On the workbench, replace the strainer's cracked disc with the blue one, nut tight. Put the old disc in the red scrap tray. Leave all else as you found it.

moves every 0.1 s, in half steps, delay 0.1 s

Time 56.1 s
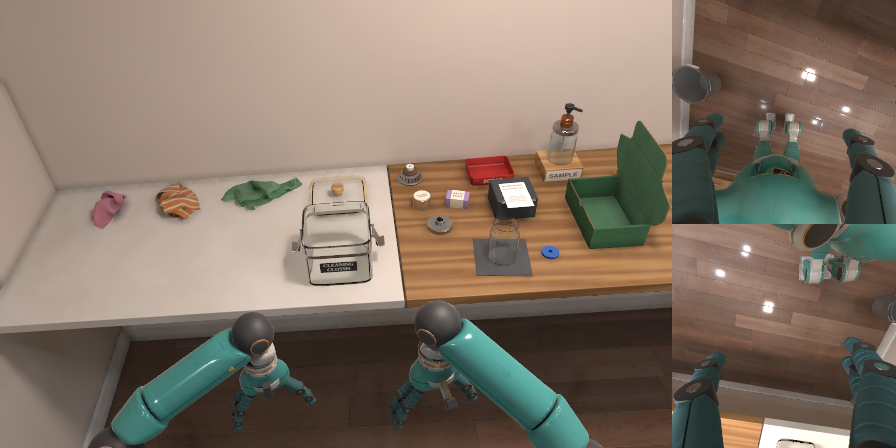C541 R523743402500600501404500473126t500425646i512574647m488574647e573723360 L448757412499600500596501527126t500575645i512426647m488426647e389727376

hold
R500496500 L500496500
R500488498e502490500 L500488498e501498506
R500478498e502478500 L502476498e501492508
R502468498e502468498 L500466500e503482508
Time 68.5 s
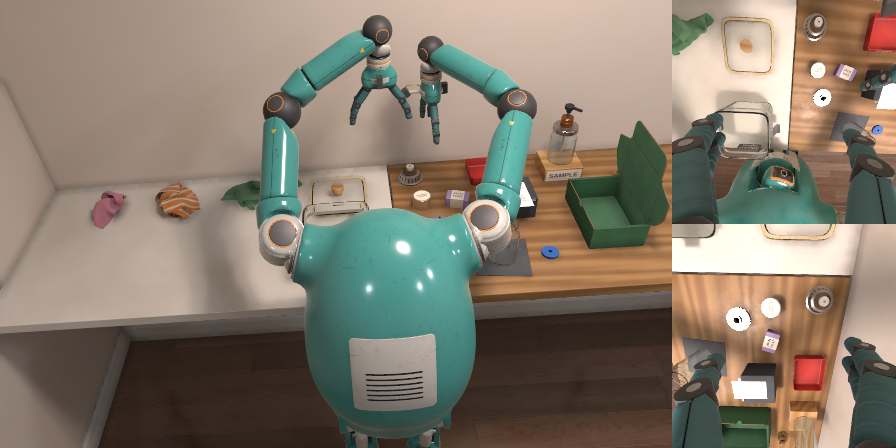C541 R549736629501600500492500600126t500425646i512574647m488574647e594694573 L512708598499600500600501500126t500575645i512426647m488426647e451684572

R497508507500506500500t500510500i500490500m500490500 L502502500508502501500t500490500i500510500m500510500e493490493
R496512511500508500500t500512500i500488500m500488500 L503508506510504500500t500488500i500512500m500512500
R494512513500510500500t500511499i500489499m500489499 L505512509510506500500t500489500i500511500m500511500
R492516515500514500500t500508499i500490499m500490499 L508516513510508500500t500498501i500501501m500501501
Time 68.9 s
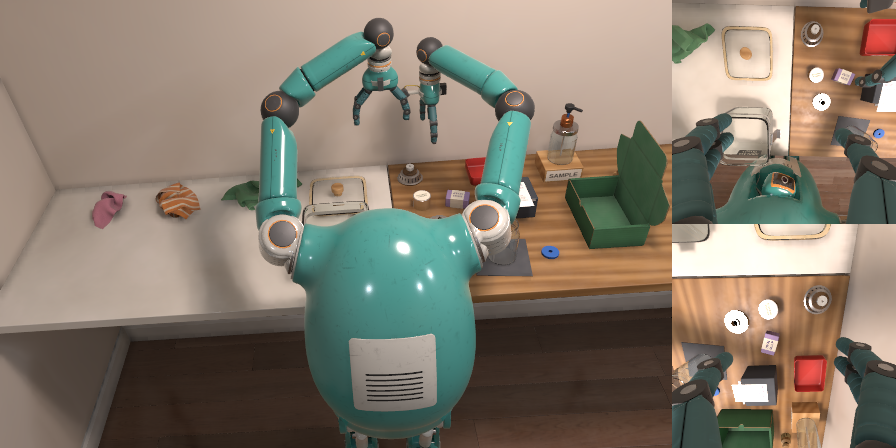C541 R548738631501600500498500600108t500437646i512561647m488561647e592695574 L513710599499600507600501497108t500563646i512438647m488438647e450683571

R491520518500516500500t500506500i500489500m500489500 L511520517512508500500t500485502i500511502m500511502
R489524520500518500500t500506500i500488500m500488500 L511524519516510502500t500501499i500502499m500502499
R487526522502520500500t500506500i500488500m500488500 L511526521518512501500t500501499
R488526524502524500500t500507500i500488500m500488500 L514530524520512499500t500497500i500502500m500502500
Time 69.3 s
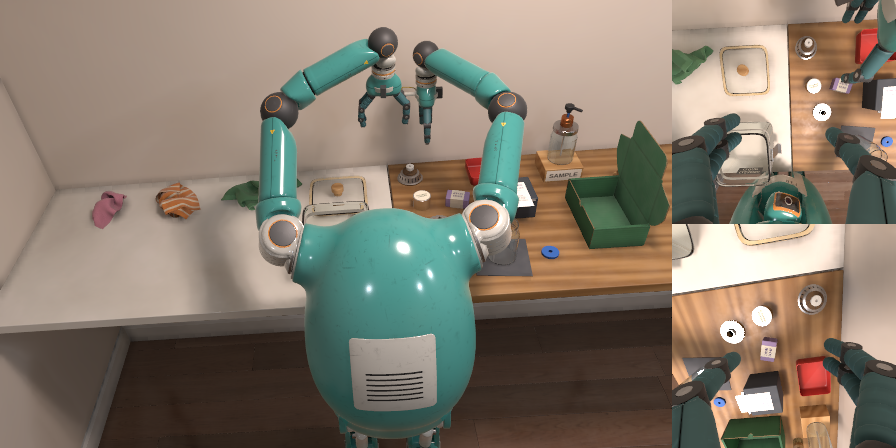C541 R546743636501600500512500599086t500445646i512548647m488548647e588698577 L515715603499598518599503490100t500560646i512443647m488443647e449685572

R486528526500526500500t500508500i500488500m500488500e472512512 L516536528522510499500t500478500i500516501m500516501
R486532528500528500500t500509500i500488500m500488500e470514513 L517542532524510498500t500501499i500499500m500499500
R484530529502530500500t500509500i500494500m500494500e469512511 L518546536526510498500i500494499m500494499
R486530526502530500500t500509500i500495500m500495500 L516552538528510498500
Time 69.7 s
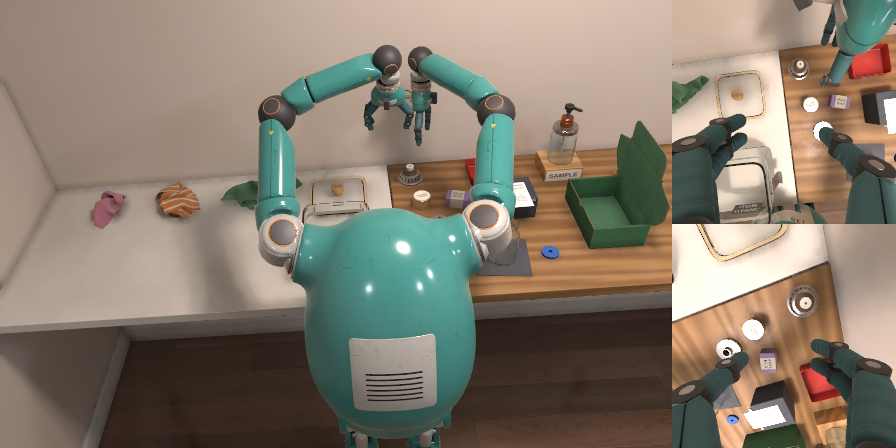C541 R543750642501600499533500594063t500455646i512535647m488535647e581701579 L519724611502593536598505482093t500555646i512445648m488445648e447688574

R486530526500530500500t500509500i500496500m500496500 L516560540530508497500
R486528526500528500500t500501500i500499500m500499500 L515562542532512497500
R486528524502526500500t500510499i500491499m500491499 L513568547532516495500
R486526524502524500500t500503500i500499500m500499500 L509572547532520495500
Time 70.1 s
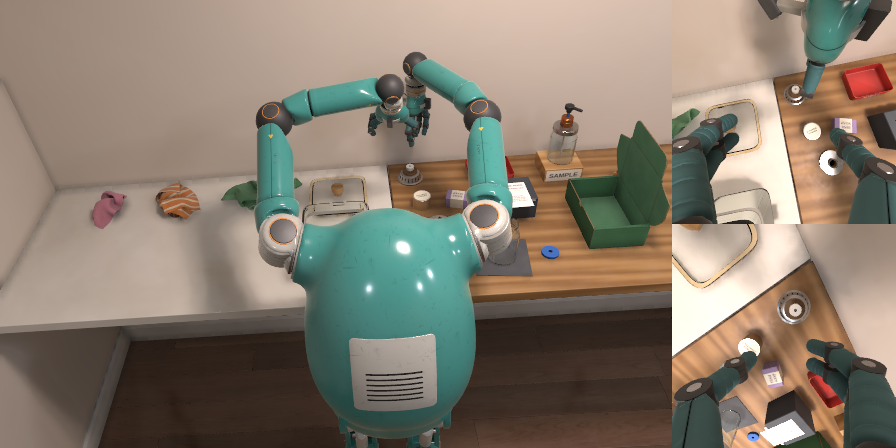C541 R540756648500600499553500585052t500462646i512531646m488531646e574706582 L523738621509582556596507474101t500560646i512441647m488441647e443695578

R487526522502522500500t500505500 L507574545531526493500
R489524520500520500500t500502500 L503574544531532491500
R491520520500518500500i500501500m500501500 L498572543529536492500e443558509
R491520518502516500500 L496570541527542490500e434566504
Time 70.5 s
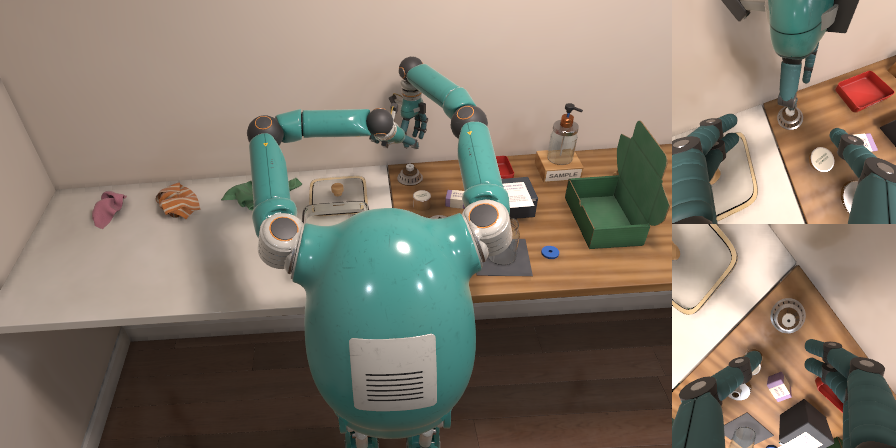C541 R537761652500600499565501576047t500467645i512531647m488531647e565711584 L524754631528567569588510454102t500560645i512441647m488441647e433707581

R492520513502514500500 L496568539524550488500e425572497
R493522509500512500500 L494564537522554486500e428570491
R495516509500510500500 L493556535520554485500e439558487
R497518507500506500500 L493552531516554485500
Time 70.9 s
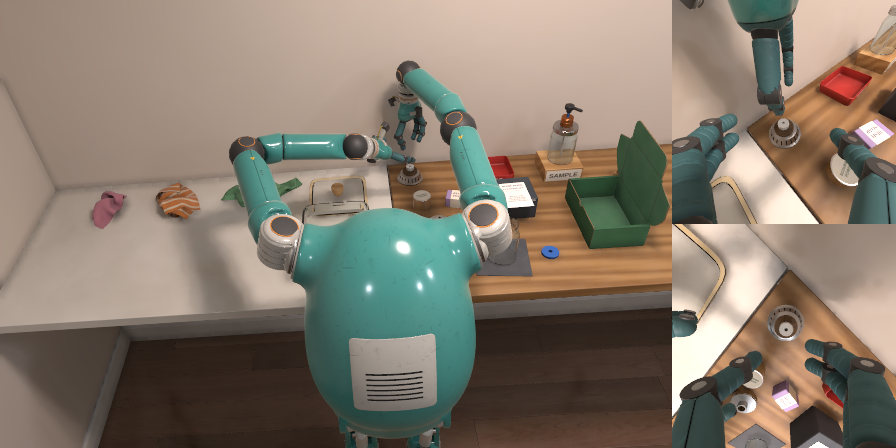C541 R536765655500600500572500569047t500467645i512531647m488531647e560715585 L524767638560552561565512425102t500560645i512441647m488441647e419722580

R499518504 L494546527512552486500
R498512502 L498534525510546486500
R500510500 L499528522510540486500
R502508500 L499524518506532487500
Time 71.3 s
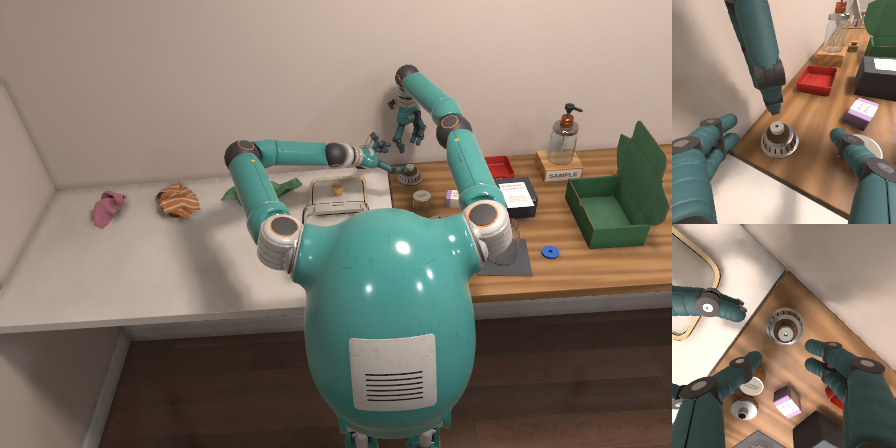C541 R536769656500600500573500568047t500467645i512531647m488531647e559717585 L524776643583540539537514408102t500560645i512441647m488441647e421719580

R500506500 L498522514504526489500
L497516509503522491500
L498508502503518491500
hold
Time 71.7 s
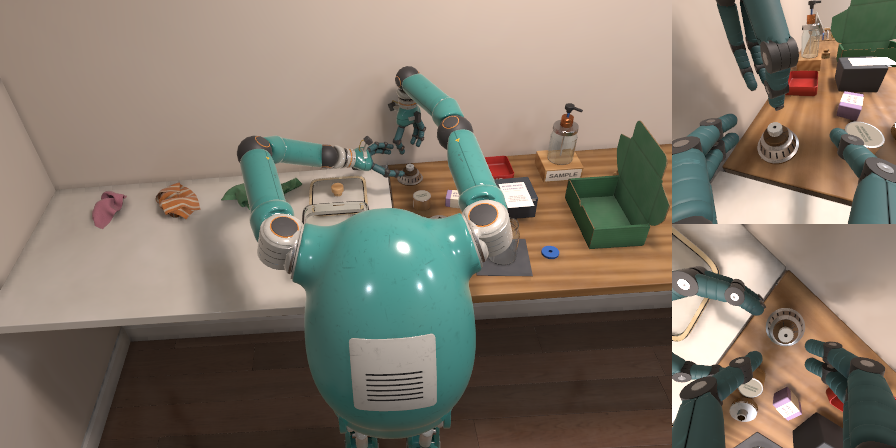C541 R536769656500600500573500568047t500467645i512531647m488531647e559717585 L523779645591533525521514403102t500560645i512441647m488441647e427721582

L500502500
hold
hold
R500514500t500504500i500496500m500496500
R500528502t500505500i500495500m500495500
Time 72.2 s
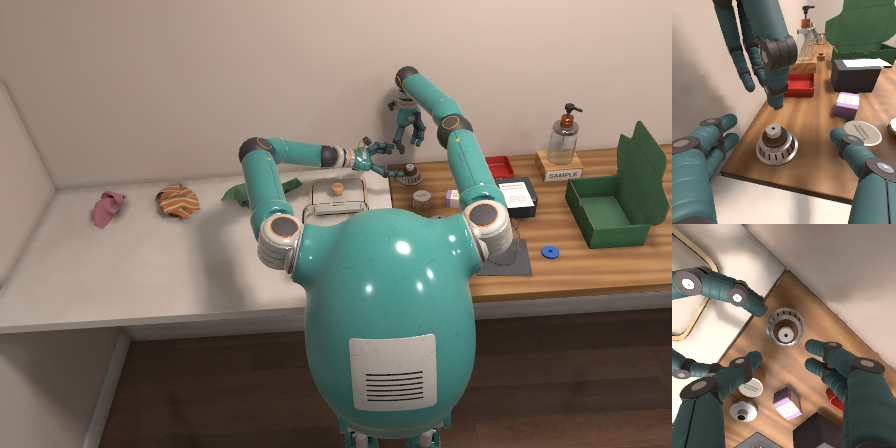C541 R536770656500600500573500568046t500468645i512531647m488531647e560717585 L523779645591533524521514403102t500560645i512441647m488441647e427721582

R502538502t500505500
R500544502t500508498i500494499m500494499
R500548502t500501500i500499500m500499500
R498548500
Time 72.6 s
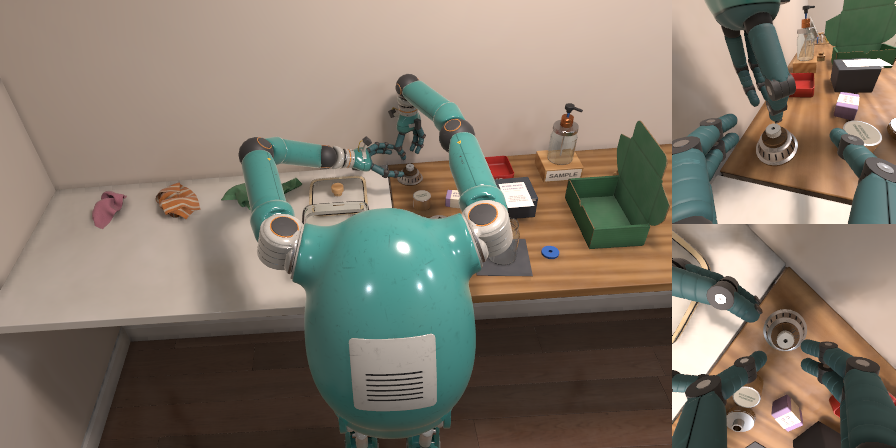C541 R536779656500600500573500568033t500475644i512525646m488525646e561722586 L523779645591533524521514403102t500560645i512441647m488441647e427721582

R500540500
R500534500
R500524500
R500518500
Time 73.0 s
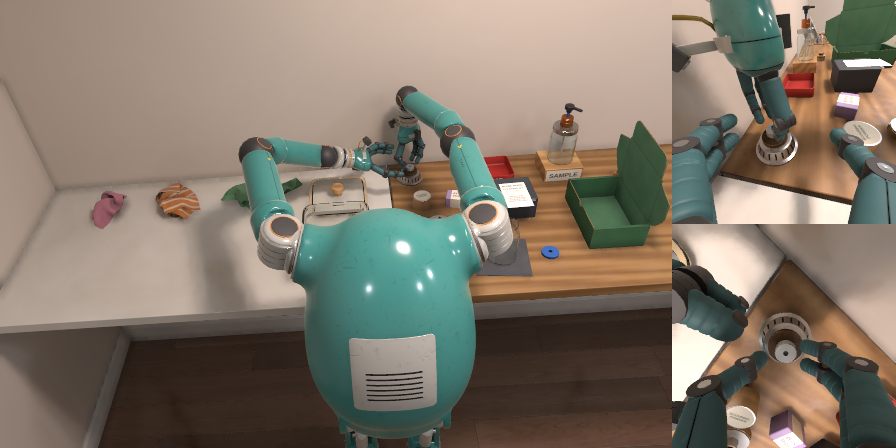C541 R536787656500600500573500568035t500473645i512525646m488525646e561726586 L523779645591533524521514403102t500560645i512441647m488441647e427721582

hold
R500502500
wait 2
Rt500508500i500492500m500492500
Rt500512500i500489500m500489500
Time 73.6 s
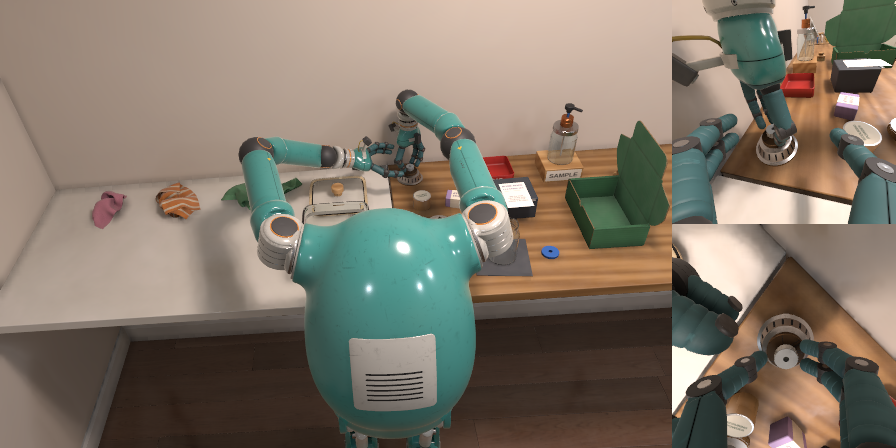C541 R536789656500600500573500568035t500473645i512525646m488525646e562727586 L523779645591533524521514403102t500560645i512441647m488441647e427721582

Rt500502500i500499500m500499500
Rt500508497i500493498m500493498
Rt500515493i500489495m500488495
Rt500517494i500487496m500486496
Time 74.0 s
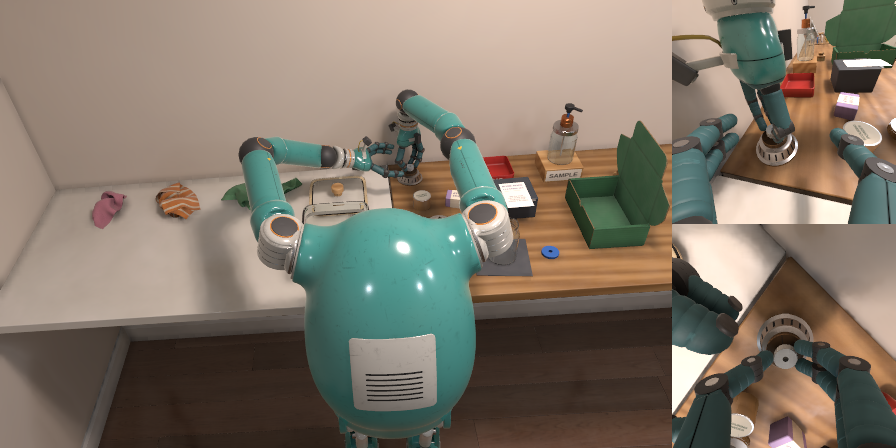C541 R536789656500600500573500568019t500482644i512517646m488518646e562727586 L523779645591533524521514403102t500560645i512441647m488441647e427721582

R502494498t500514495m500487496
R505486495e520478497
R509482491e530472497
R514488486e542476496
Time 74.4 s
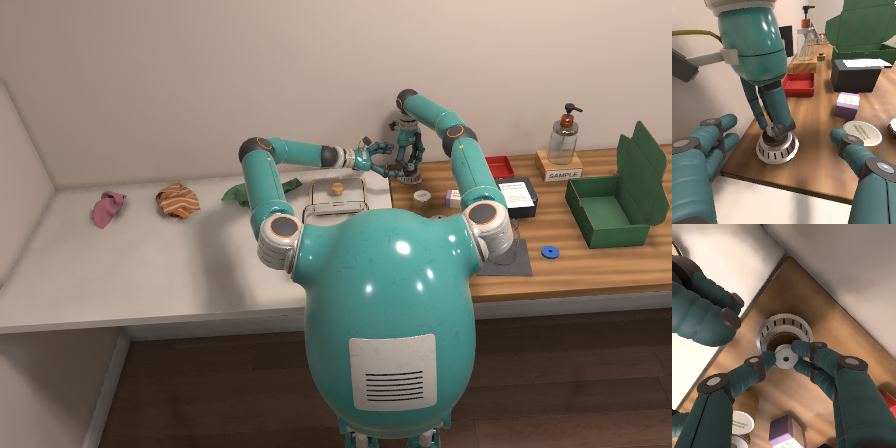C541 R537787655500600500573500568016t500483644i512516646m488517646e565723586 L523780645591533524521514403102t500560645i512441647m488441647e427721583

R515496481t500514494i500489496m500487495e545482493
R517506481t500517492i500487495m500485494
R514510484500500502500t500519491i500486494m500483493
R506516489t500520491i500485494m500482493
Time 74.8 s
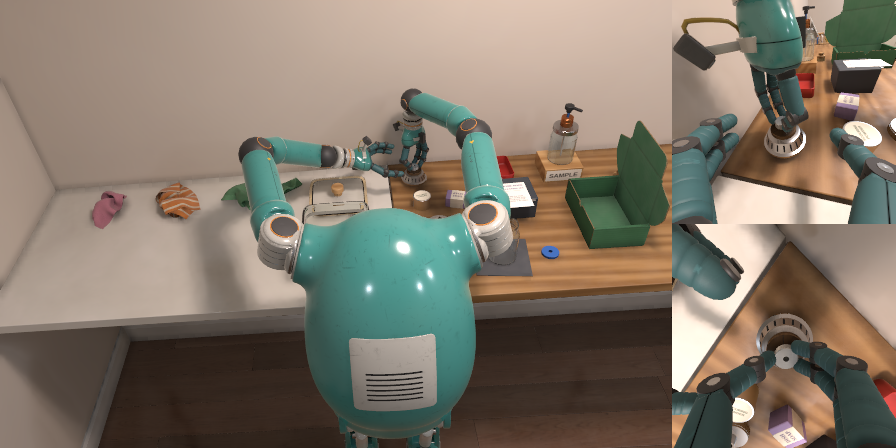C541 R540787651500600500573500568016t500484644i512516646m488517646e575721585 L523779645591532524521515403102t500560645i512441647m488441647e427721582

R502510498
hold
R500502500
hold
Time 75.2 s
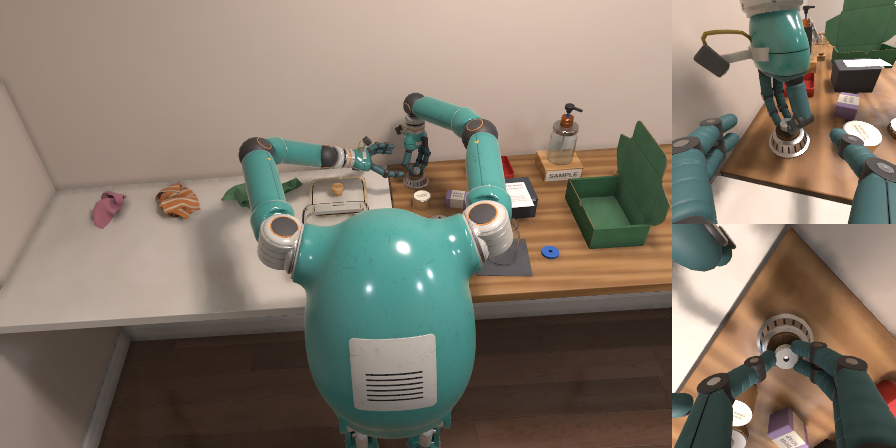C541 R540789651499600500573500568016t500484644i512515645m488517646e575721585 L523779645591533524521514403102t500560645i512441647m488441647e427721582

hold
R502500500
L504504501
L517516504
L531532507
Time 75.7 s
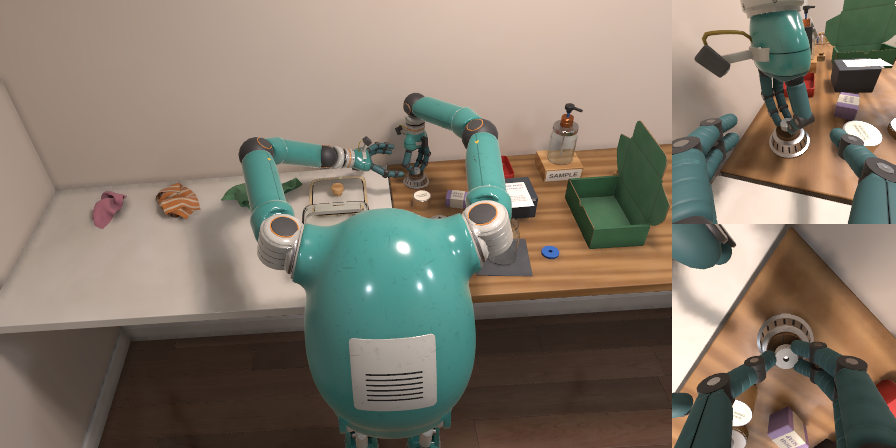C541 R540789651500600500573500568016t500484644i512515645m488517646e576721585 L524780645591533524521514403102t500560645i512441647m488441647e429723583

L546550509
L554560510
L550560511
L540552510500500500500
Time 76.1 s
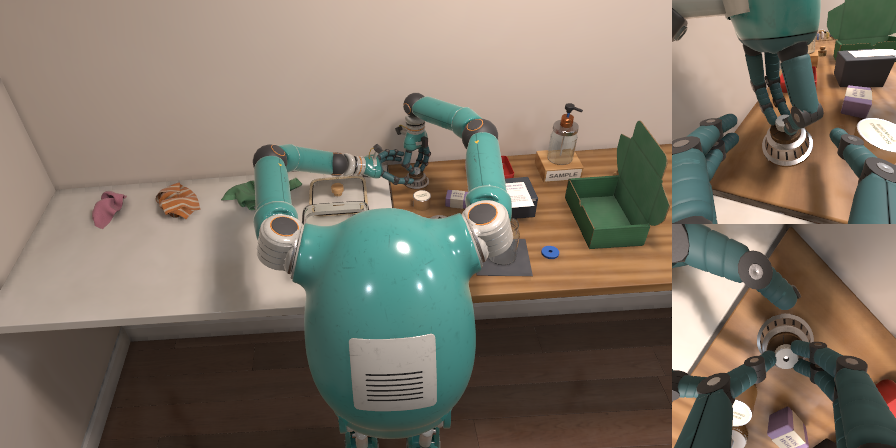C541 R541789651500600500573500568016t500484644i512515645m488517646e576721585 L534791647591533524520514403102t500560645i512441647m488441647e440734585

L528540508
L517528505
L509514503
hold
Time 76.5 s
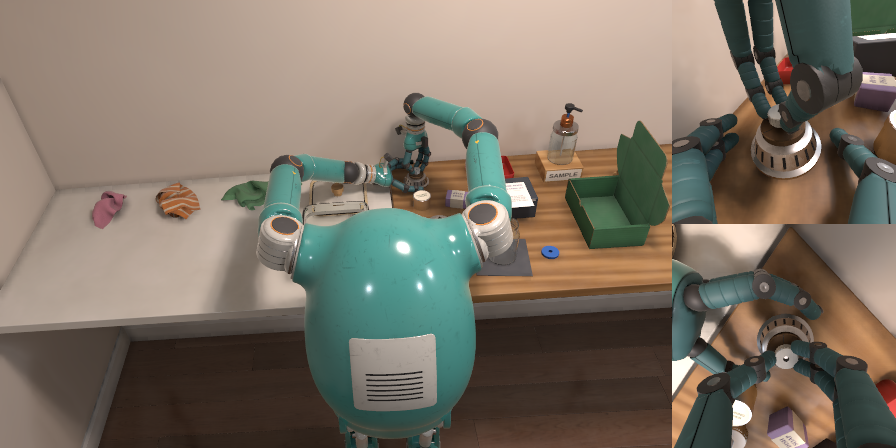C541 R541789651500600500573500568016t500484644i512515645m488517646e576721585 L540799649592532524520514403102t500560645i512441647m488441647e446740585

hold
hold
Lt500482500i500491500m500519500
Lm500520500
Li500492500m500517500
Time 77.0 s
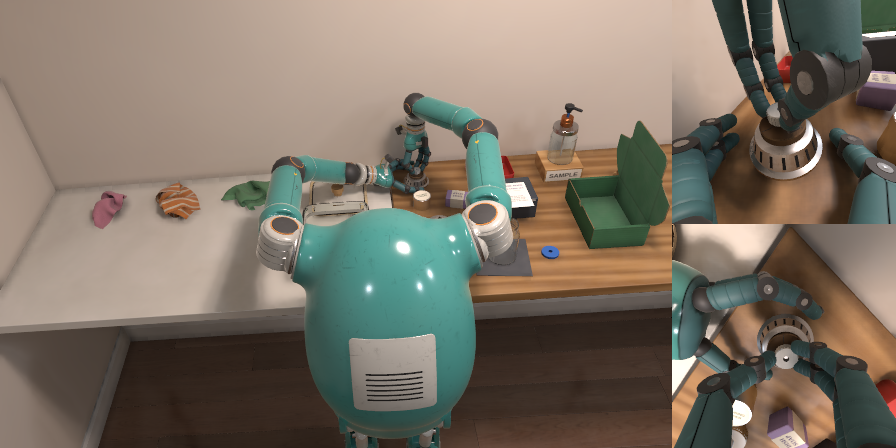C541 R541789651500600500573500568016t500484644i512515645m488517646e576721585 L540799649592532524520514403091t500551646i512436647m488450647e446740585

hold
Lt500493499
Lt500488496m500505499
Lt500486495m500507499
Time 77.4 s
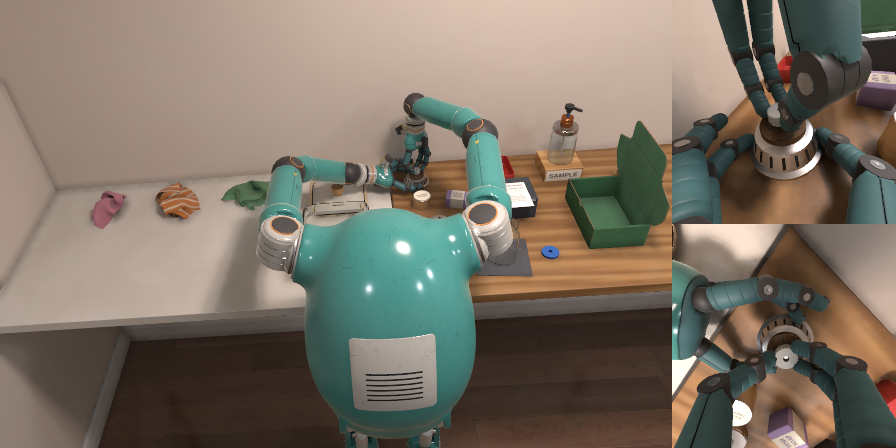C541 R541789651500600500573500568016t500484644i512515645m488517646e576721585 L540799649592532524520514403080t500542645i512431647m488460647e446740585

Lt500485495m500510498
Lt500487497m500514498
Lt500489500m500517497
Lt500491502m500521497
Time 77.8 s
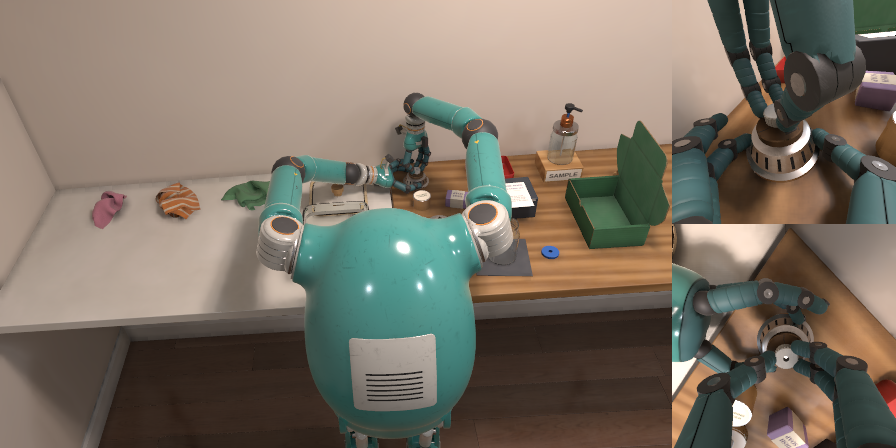C541 R541789651500600500573500568016t500484644i512515645m488517646e575721585 L540799648592532524520514403076t500538643i512431647m488458646e446740585

hold
hold
L500506500
L500508500
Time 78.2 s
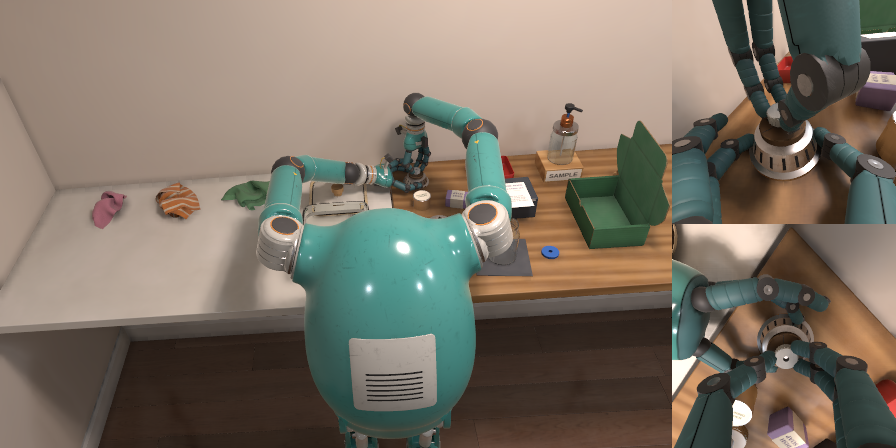C541 R540789651500600500573500568016t500484644i512515645m488517646e576721585 L540799649592532524520514403078t500541646i512431647m488461646e446740585

hold
hold
L500508500
R500500500500498500500 L500510500
hold
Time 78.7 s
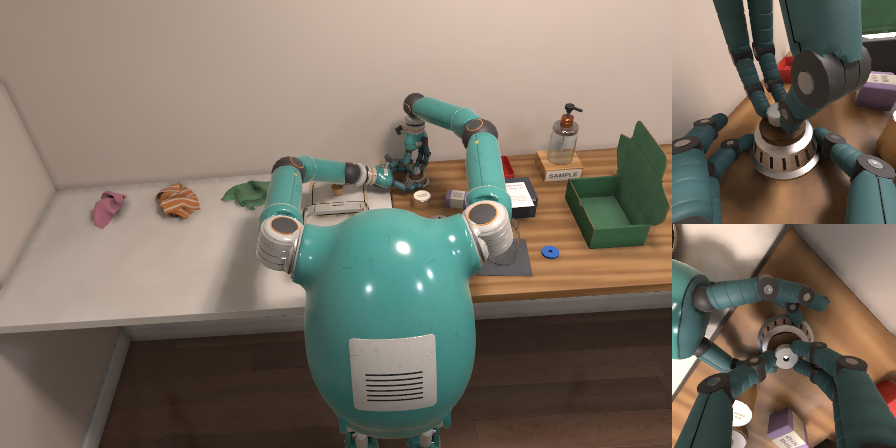C541 R540789651500600500573500569016t500484644i512515645m488517646e576721585 L540799649592532524520514403078t500541646i512431647m488461646e446740585

R500500500500496500500 L500510500
R500500500500494500500
R500500500500488500500
R502500500498468500500 L500512500
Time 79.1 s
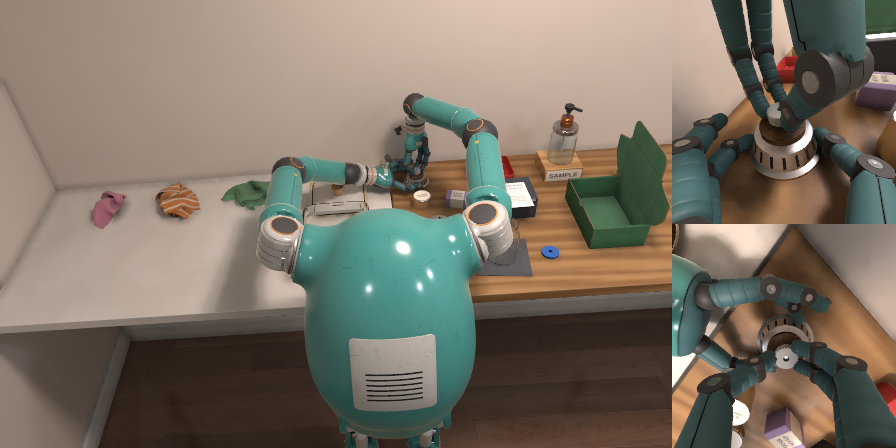C541 R540789650500600501569499573016t500484644i512515645m488517646e576721585 L540799649592532524520514403078t500541646i512431647m488461646e446740585

R502500500498444500500
R502500500500416502500 L500510500
R502500500498394502500e504502499
R502500502498386500500
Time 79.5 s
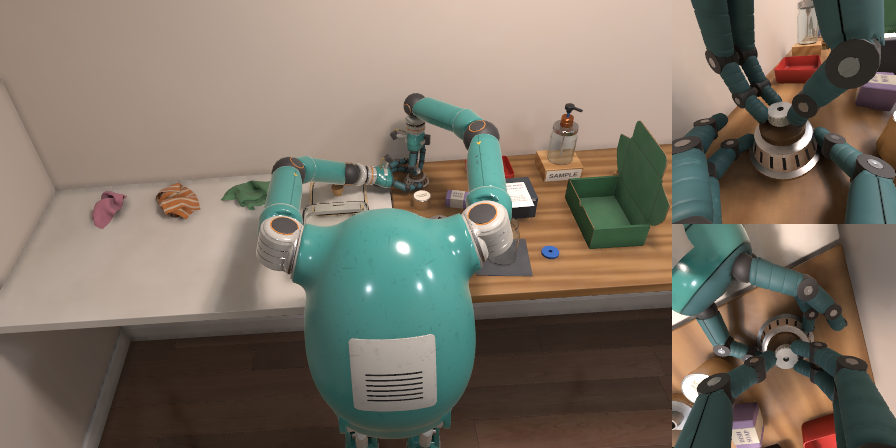C541 R541789650499600500516500599016t500484644i512515645m488517646e577722585 L540799648592532524520514403078t500541646i512431647m488461646e446741585

R502500502500384500500
R502500502498384502500 L500512500
R503500504498384500500e496504501
R501500504498384500500
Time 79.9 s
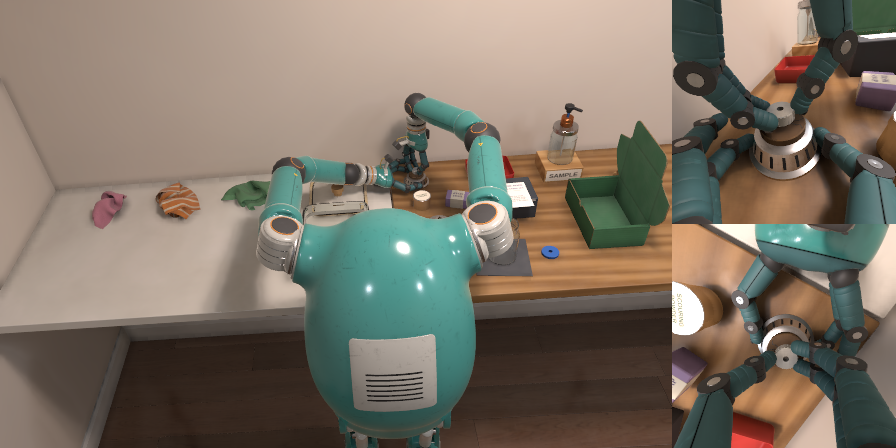C541 R541789650500600500434500575016t500483644i512515645m488517646e577724585 L540799649592532524520514403078t500541646i512431647m488461646e447741585

R501500504498382502500
R499500504498382502500e498502500
R499500504500382500500 Lt500502500m500502501
R499500504500382500500 Lt500503499m500503501
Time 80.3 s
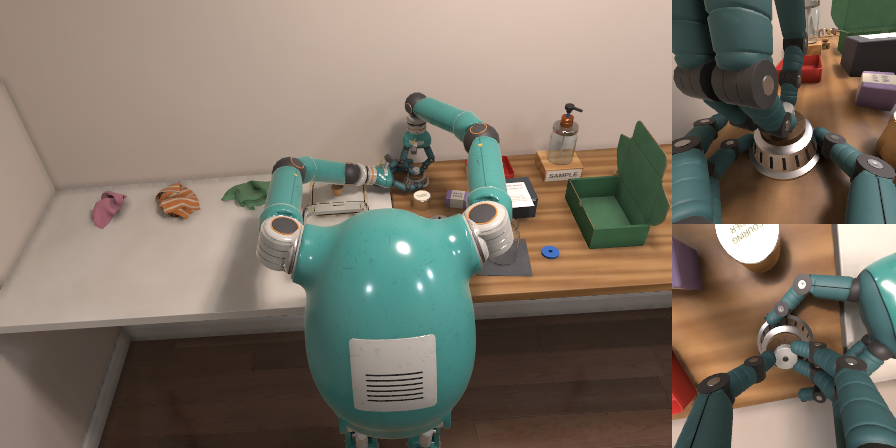C541 R542789651500600500400500496016t500483644i512515645m488516646e577725586 L540799649592532524520514403079t500541646i512431647m488460647e446741585

R497500505498384502500 Lm500505500
R497500505498384502500e494500499 Lt500500498m500508499
R496500503500382500500 Lt500497499m500510499
R496500503500384500500 L500510498t500495499m500511498
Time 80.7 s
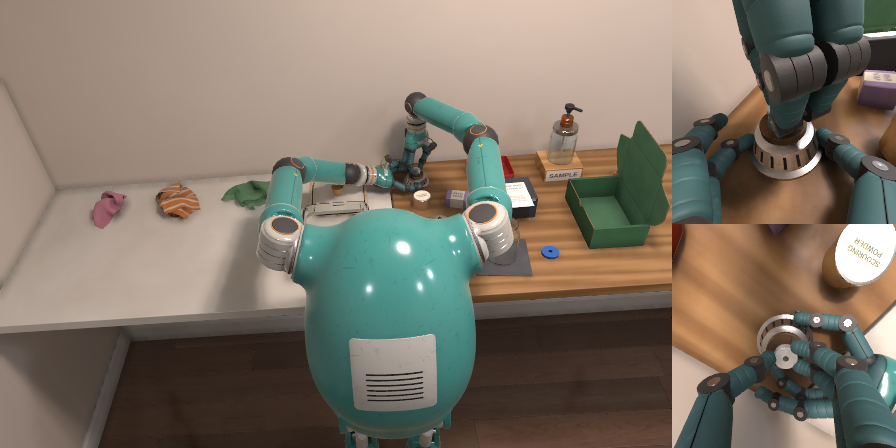C541 R541789651500600500440500420016t500483644i512515645m488516646e576726586 L540800649592532524521514403080t500543644i512431647m488461647e447741585

R496500503498382500500 L499512496
R496500501498382502500e498500500
R496500501500390502500 Lt500497502m500502500
R496500501500432500500 L500512498t500495503m500504500
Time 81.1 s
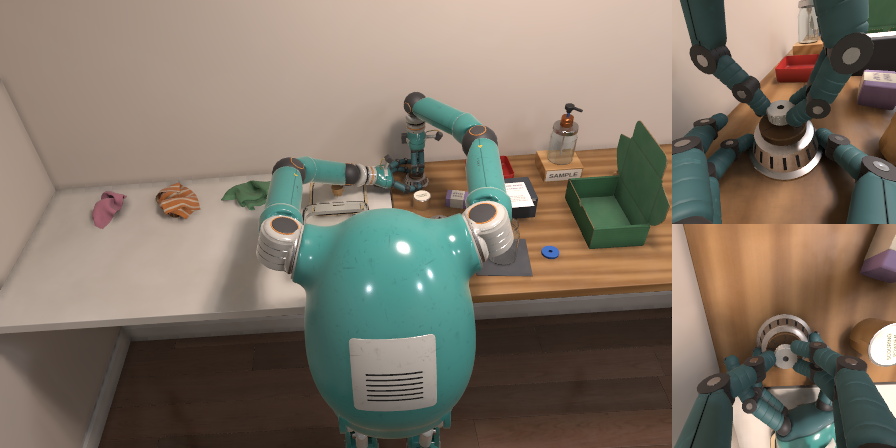C541 R541789651500600500522500402016t500483644i512515645m488516646e576726586 L540800649592532524521514403080t500543644i512431647m488460646e446741585

R498500500500476500500 Lt500492503m500506500
Lt500491502m500509500
L502512500500500502500t500490500m500511500
Rt500515494i500489496m500487495 Lt500490498m500514499
Rt500505498i500496499m500495499
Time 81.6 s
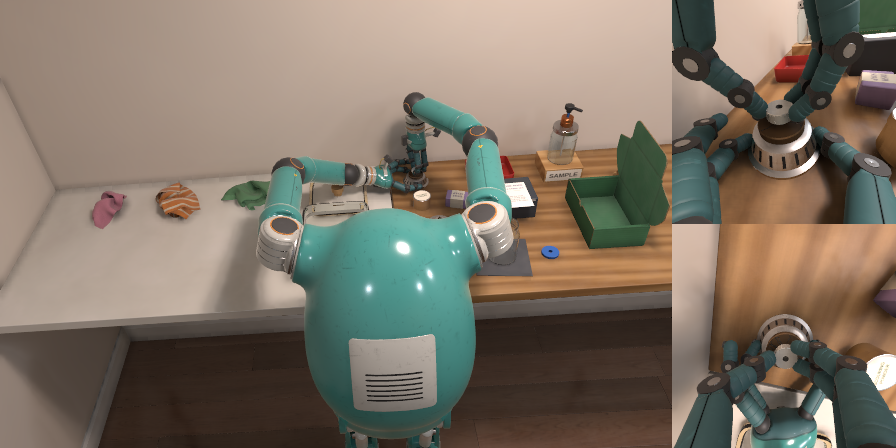C541 R541789651500600500532500405016t500483644i512515645m488516646e576727586 L540800648592532523520513403078t500540647i512431647m488459647e446741585

R498500498498504500500t500499500i500501500m500501500 L502510502
R498500500500508500500t500498500i500502500m500502500
R498502500500514500500t500498500i500503500m500504500
R500502500500532500500t500498500i500503500
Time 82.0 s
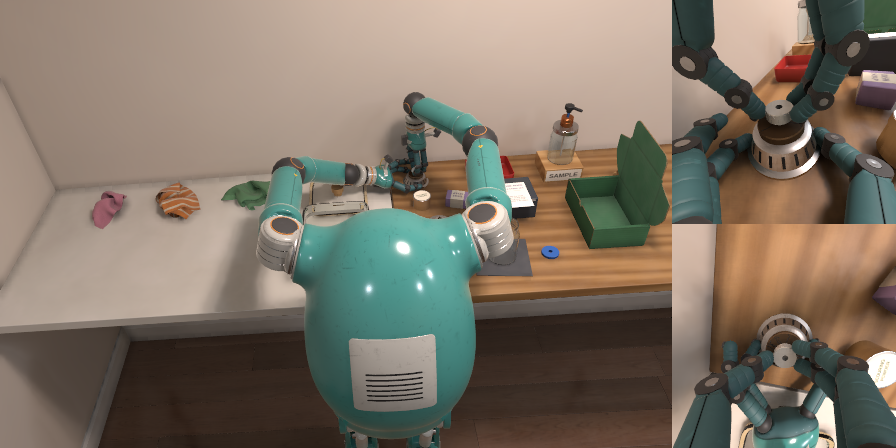C541 R541789651500600500527500404021t500480645i512518646m488519646e576727586 L540800648592532524520513403078t500541646i512431647m488459647e446741585

R502502502500554500500
R502500502500580498500
R502500502500600498500e496494499
R502502502502608500500t500499500i500502500m500501500 L500512500
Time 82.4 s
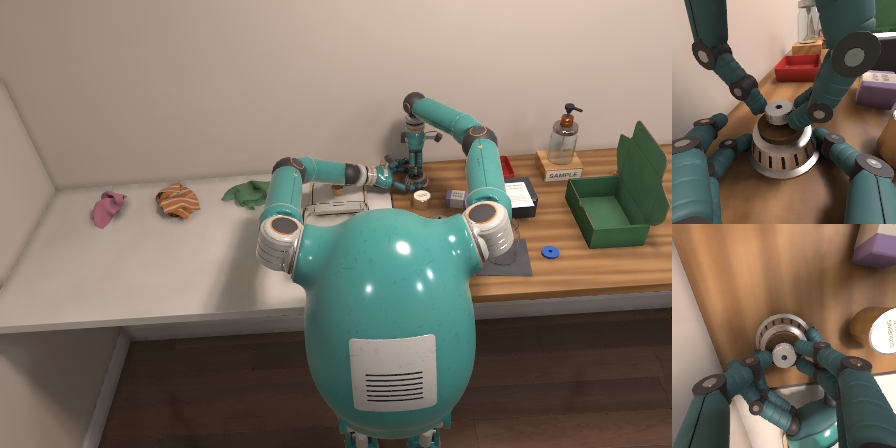C541 R541789651501600500470500405025t500479645i512519646m488521646e576726586 L540800648592532524520513403078t500541646i512431647m488459647e447741585

R502502502502610500500
R502502500500610500500t500499500e500494500
R502500500500612500500t500499500i500501500m500501500 Lm500504500
R502500500500612500500 Lm500507499
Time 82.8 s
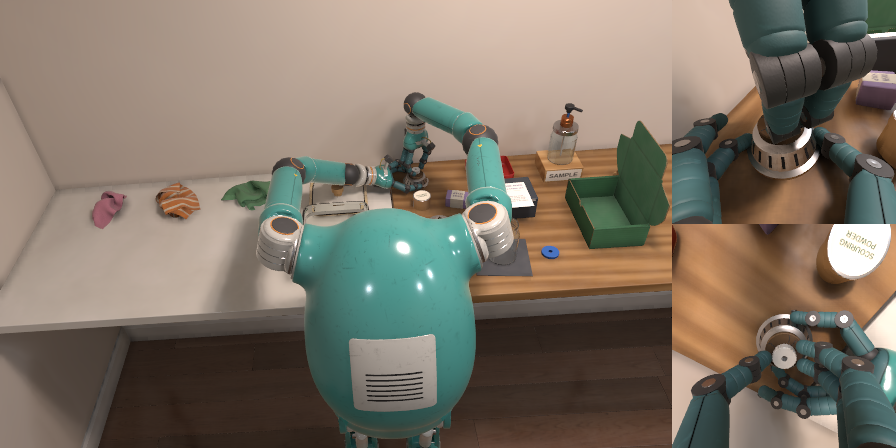C541 R541788651500600500409500459027t500478645i512521646m488522646e576725586 L540800648592532524520513403078t500540646i512431647m488459647e447741585

R502504500500610498500i500501500e500494498 Lm500511499
R502502500502610498500t500499500 Lm500515498
R500500500502610500500 Lm500519497
R500500500500610500500 Lm500523496
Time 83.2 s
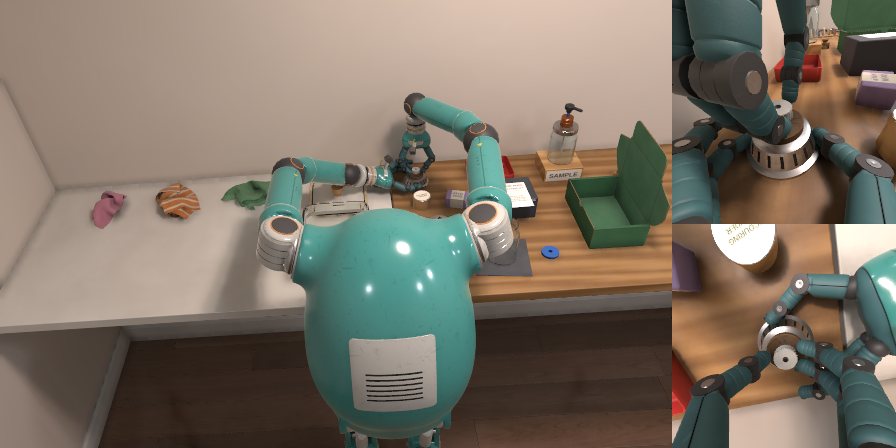C541 R541789650500600500408500540029t500477645i512522646m488522646e577724586 L540800648592532524520513403078t500540646i512431647m488458646e447741585

R500500500500612500500e498492500
R498502500502612500500
R498500502502610500500
R500502500500610500500e496494501
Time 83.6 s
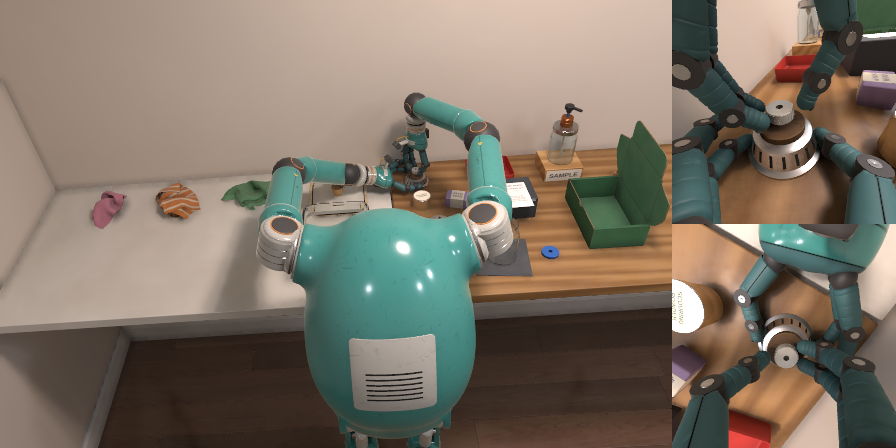C541 R541789650500600500469500595029t500476645i512522646m488522646e577723585 L540800649592532524520513403078t500541646i512431647m488460646e447741585

R498502500500610500500
R498500502502612500500
R498502502500612498500e494492499
R500500502500610498500
